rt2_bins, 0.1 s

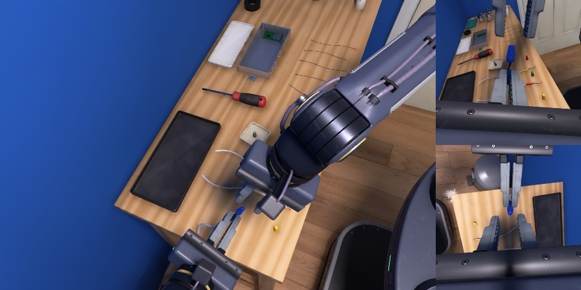R 478 141 262, 36 24 -90, 93 -5 36, 26. L 506 171 206, -5 -95 -32, -93 16 -34, 5. Camera 391 322 811, 29 -41 -86, -90 -42 -11

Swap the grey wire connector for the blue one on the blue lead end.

0 123 114 128 128 128 128 195 133 126 126 135 113 123 255
